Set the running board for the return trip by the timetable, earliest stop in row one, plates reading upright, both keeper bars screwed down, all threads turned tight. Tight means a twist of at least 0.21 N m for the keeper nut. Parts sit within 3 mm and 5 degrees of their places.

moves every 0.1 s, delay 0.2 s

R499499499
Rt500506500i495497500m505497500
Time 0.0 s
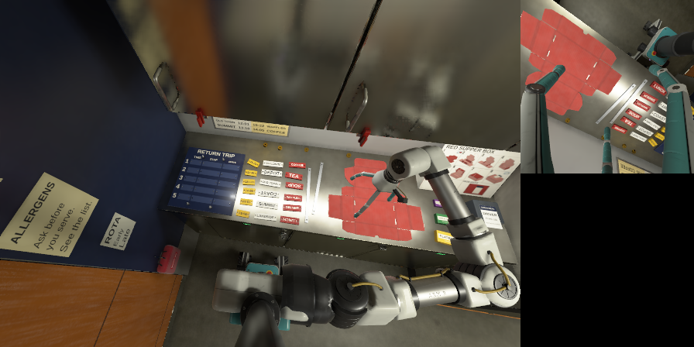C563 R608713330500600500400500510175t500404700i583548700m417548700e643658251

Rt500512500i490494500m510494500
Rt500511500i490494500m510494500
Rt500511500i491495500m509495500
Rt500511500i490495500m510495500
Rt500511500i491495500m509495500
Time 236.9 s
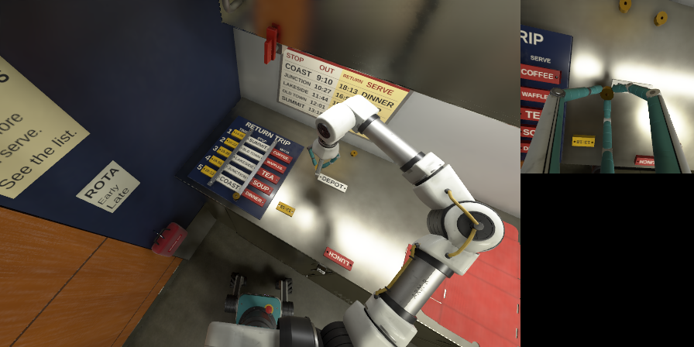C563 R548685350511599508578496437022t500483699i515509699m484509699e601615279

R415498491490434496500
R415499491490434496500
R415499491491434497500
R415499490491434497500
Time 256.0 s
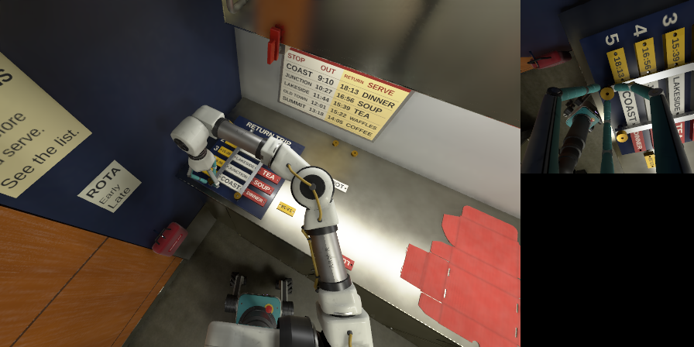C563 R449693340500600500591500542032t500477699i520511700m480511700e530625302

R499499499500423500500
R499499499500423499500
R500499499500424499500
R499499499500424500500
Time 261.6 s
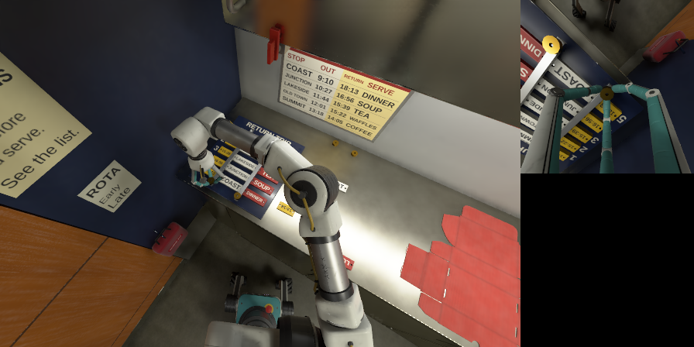C563 R449694340499600500404499529022t500482698i515508699m485508699e526609294

R499499499500496499500t500502499i496499499m504498499
R499499499500476499500t500499500i501500500m499500500
R499499499500452499500t500499500i501501500m499501500
R500499499500434500500t500499500i502501500m499502500
R500499500500427500500t500499500i502501500m499502500
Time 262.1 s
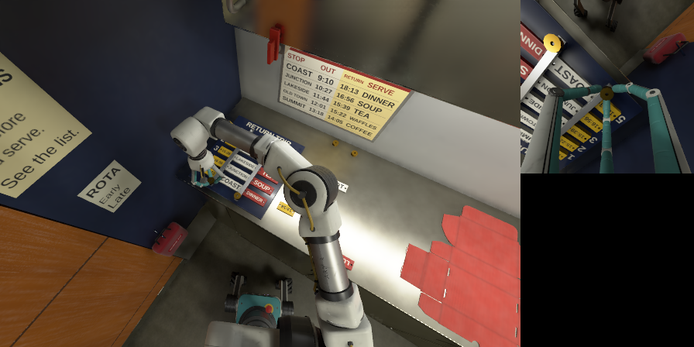C563 R449694340500600500401500515025t500481699i515509699m483508699e526611295

R500500499500425500500e504511506
R499499499501424500500t500499500i502501500m498501500
R499499499501424500500i502501500
R500499499501424500500m499501500
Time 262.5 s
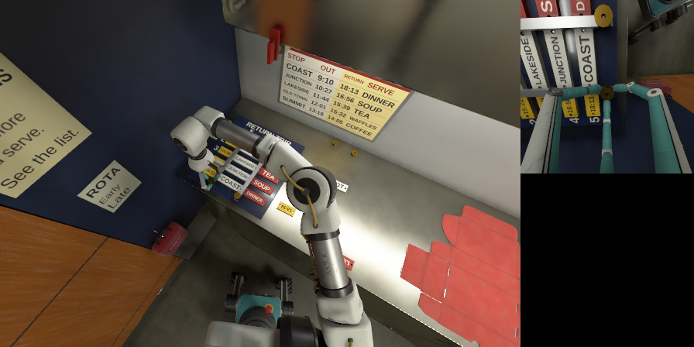C563 R449694340500600500423500437028t500479699i517510699m481510700e528614297

R500499499500424499500t500499501
R500499499500423499500
R499499499500423499500t500499501
R499499499500424500500t500499500
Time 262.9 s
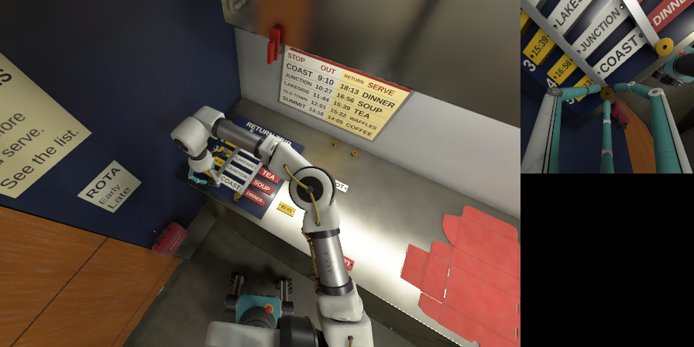C563 R449694340500600500500500400032t500478699i519511699m480511700e529618299

R499499499500424500500
R499499499500424500500
R499499498501424500500
R500500499501424500500
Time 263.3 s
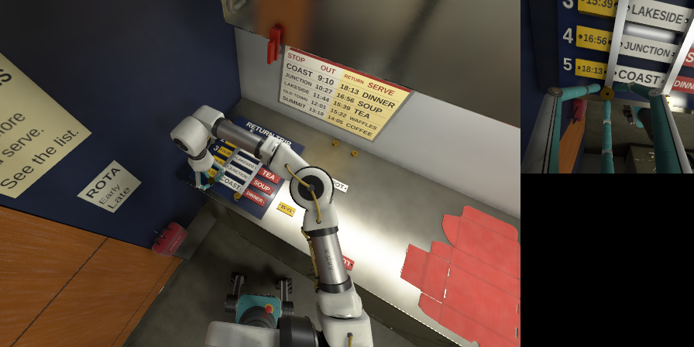C563 R449694340500600500578500437032t500477699i519511699m480511700e529622301

R500500498500424500500e500508503
R500499499500424500500
R499499499500424500500
R499499499500423500500
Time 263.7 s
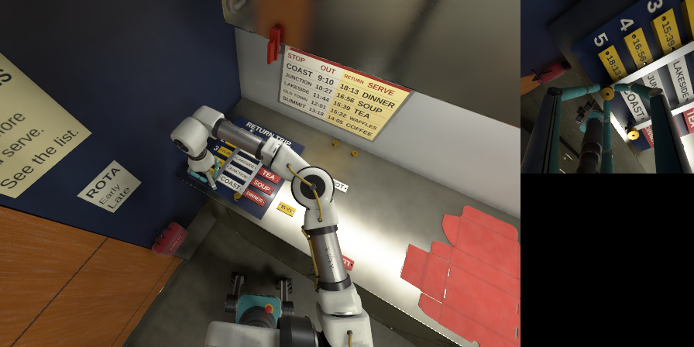C563 R449694340500600500598500521032t500477699i519511699m480511700e530624302

R499499499500423500500
R500499499501424499500
R499499499501424500500
R499499499500424500500
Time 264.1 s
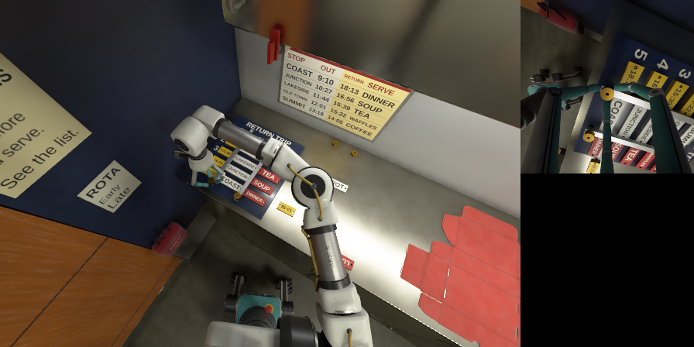C563 R449694340500600500545500589032t500477699i519511699m480511700e530627303

R499499499500424500500
R500499499500428499500
R499499498500448499500
hold
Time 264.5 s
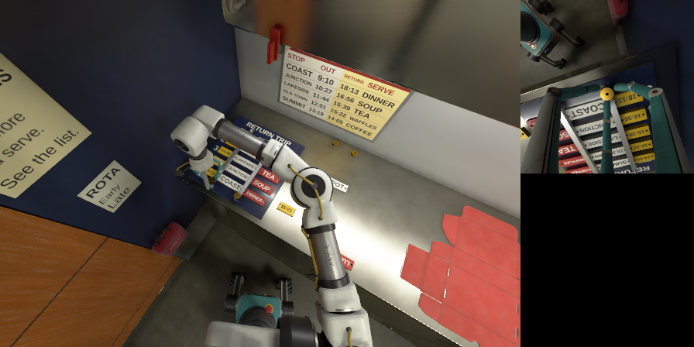C563 R449694340499600500460500592032t500477699i519511699m480511700e530630303

R499499499500489500500
hold
hold
hold
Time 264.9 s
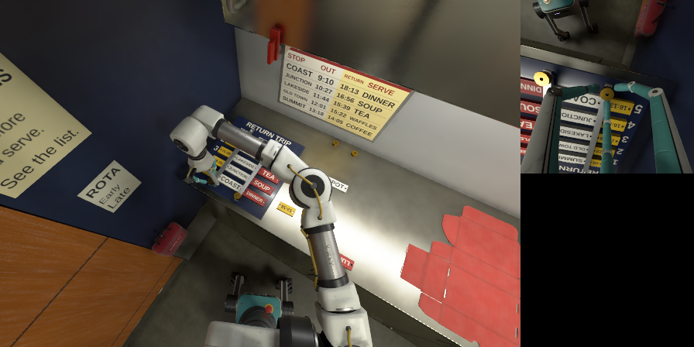C563 R449694340500600500430500572032t500477699i519511699m480511700e530630303

Rt500505500i496498500m505498500
hold
Rt500505500i496498500m505498500
Rt500500499i496498500m501500500
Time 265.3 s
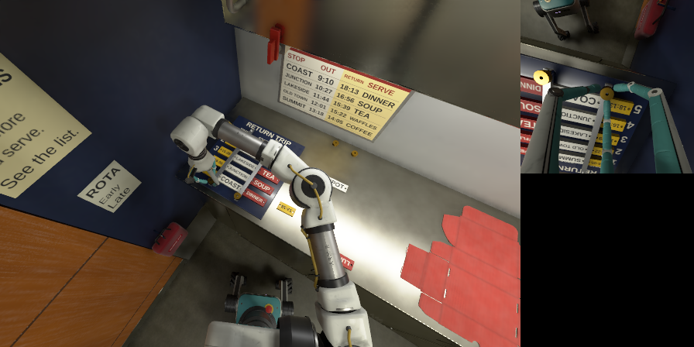C563 R449694340500600500430500572026t500481700i516510699m483510700e530630303

Rt500501499i499499499m502499499
Rt500506499i494496498m507495498
Rt500509498i491494497m511493496
hold
R499499498500514500500i491495497e499496499
R499499498500537500500
R499499499500558500500
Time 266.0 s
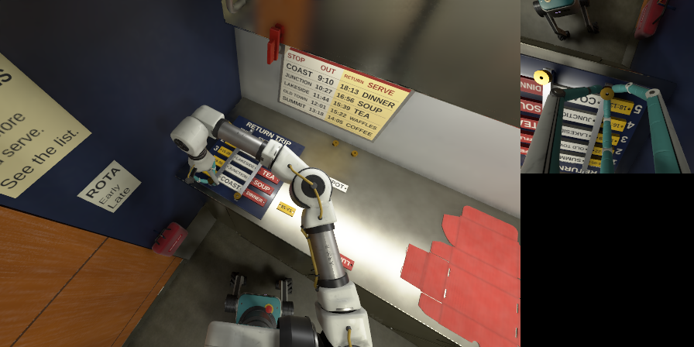C563 R449694340500600500431500572022t500482699i515508699m485509699e530630303

R499500499500570500500
R499500499500575500500
R499500499500576500500
R499500499500576500500
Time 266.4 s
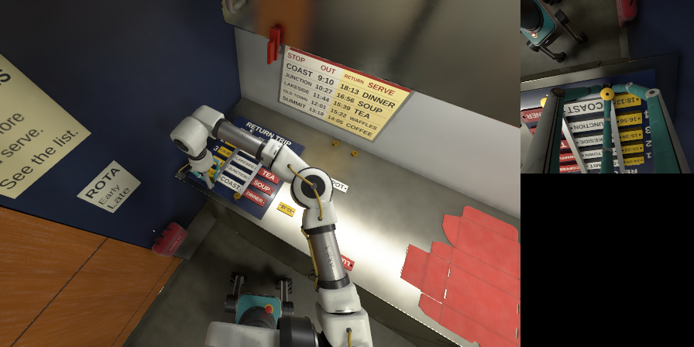C563 R449693340500600500489500599022t500482699i515508699m485509699e530627302

R499500499500576500500
R499500499500577500500
R499500499500577500500e499492497
R499500499500576500500i490496497
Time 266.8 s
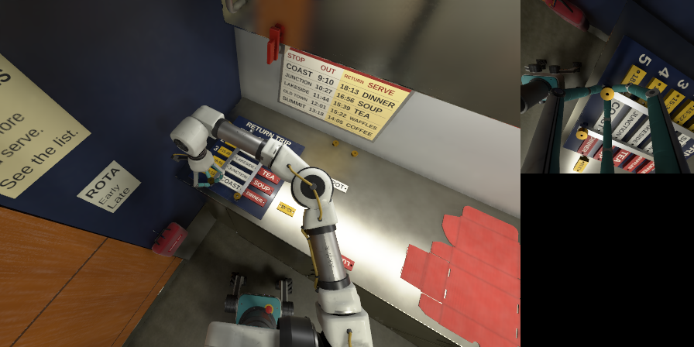C563 R449694340500600500577500563022t500482699i515508699m485509699e530626302

R499499499500576500500t500508498i489495496m510492496
R499500499500576500500t500507498m509493497
R499500499500577500500
R499500499500577500500
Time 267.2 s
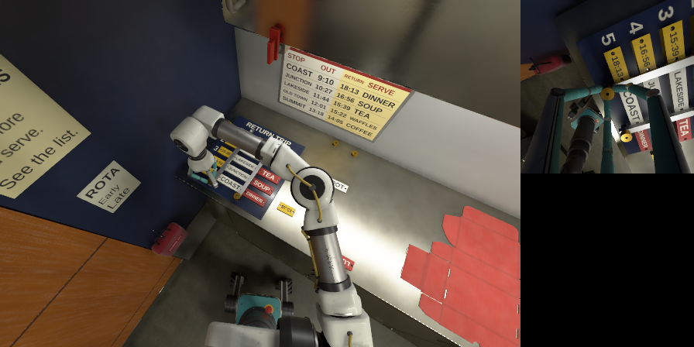C563 R449693339500600500598500480022t500482699i515509699m485509699e530622301

R499499499500576500500
R499499499500576500500
R499499499500576500500e496491496
R499500498500577500500
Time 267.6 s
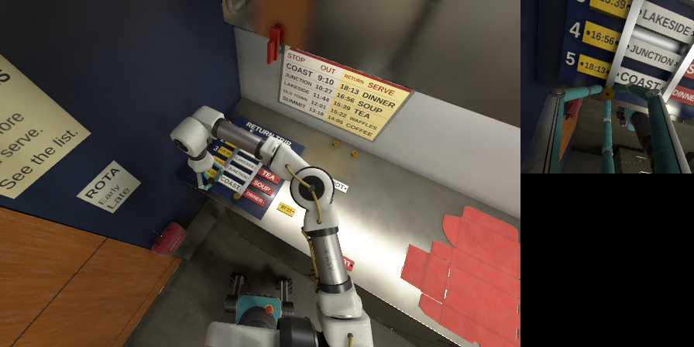C563 R449693340500600500556500417022t500482699i515509699m485509699e529620300

R499499498500577500500
R499500499500576500500
R499500499500576500500i489496497
R499499499500576500500e495488493
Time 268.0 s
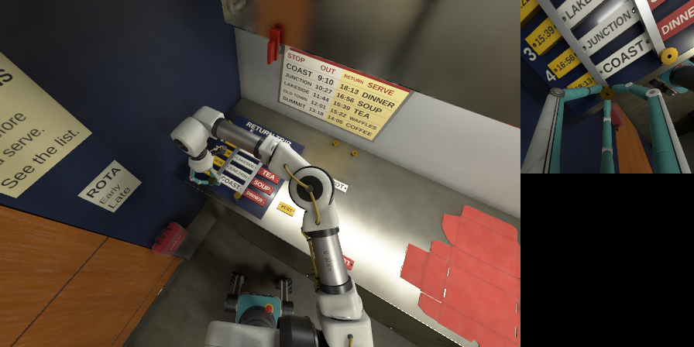C563 R449694340500600500460500408022t500482699i515508699m485509699e528617299

R499499499500577500500
R500499499500577500500
R499500499500576501500
R499499499500563501500
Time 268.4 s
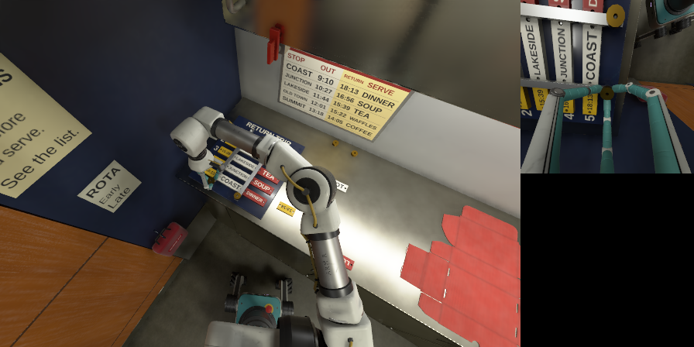C563 R449694340500600500407500463022t500482699i515509699m485508699e527612296

R499499499500539500500
R499499499500518500500
hold
hold
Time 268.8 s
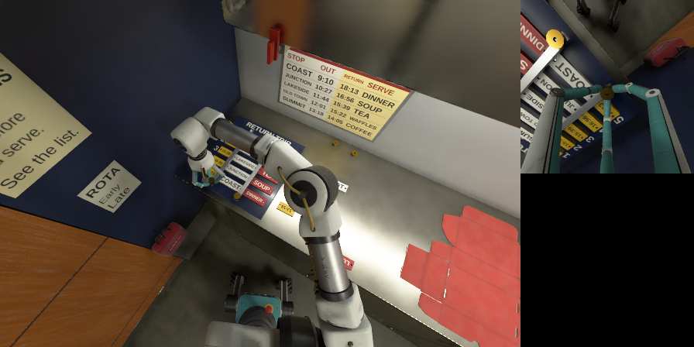C563 R449694340500600500404500528022t500482699i515509699m485508700e526609294

hold
Rt500506499i493497498m507496498
R499500499500496500500t500502499i498499499m502499499
R499500499500476500500t500499500i501500500m499500500
R499500499500452500500t500499500i501501500m499501500
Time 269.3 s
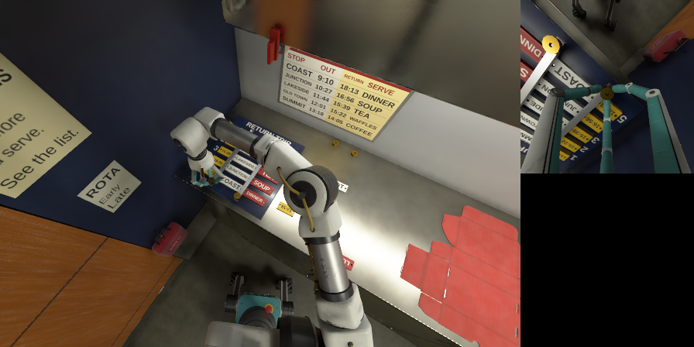C563 R449694340500600500404500529023t500482699i515509699m484508700e526609294

R499499499500435500500t500498500i502501500m499501500
R500499499500427499500t500498500i502501500m499502500
R500499499501425499500t500498500i502501500m498501500
R500499499501425499500
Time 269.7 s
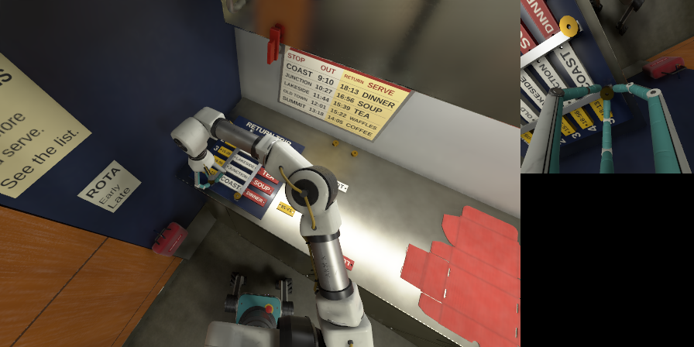C563 R449694340499600500403499476027t500479699i517510699m483509700e527613296

R499499499500425500500i502501500m498501500
R499499499500424500500m499501500
R499499499500424500500t500499500e502512505
R500499499501424500500
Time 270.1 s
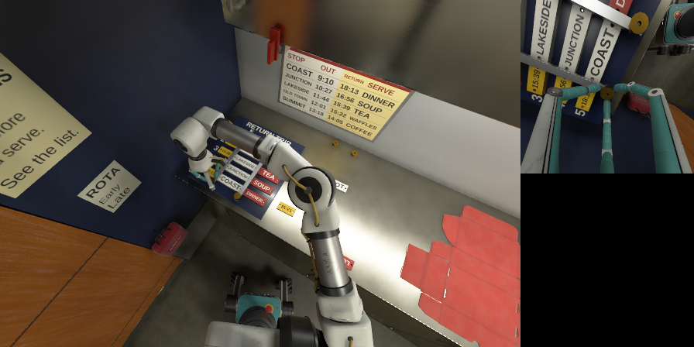C563 R449694340500600500456500410032t500478699i519511699m480511700e529617299

R500499498501424499500
R499499499501424499500
R499500499500425499500
R499499499500425500500
